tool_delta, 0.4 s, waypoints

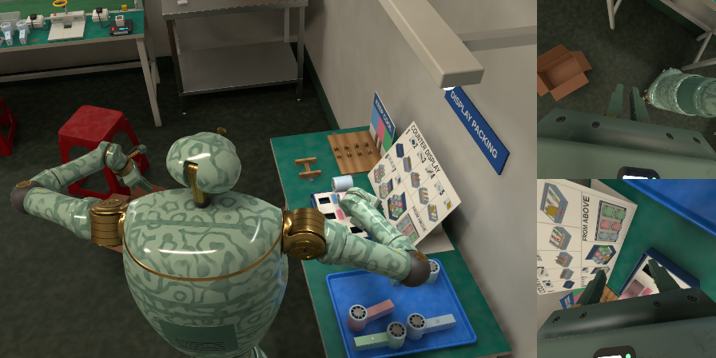R 322 1321 1114, 42 83 38, -53 56 -64, 74. L -451 1276 1238, 39 90 18, 42 0 -91, 14. Base. Camera 1489, -2 71 70, 100 2 0

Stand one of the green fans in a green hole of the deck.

R523499503493495505503 L500500500500500500500 B500500500
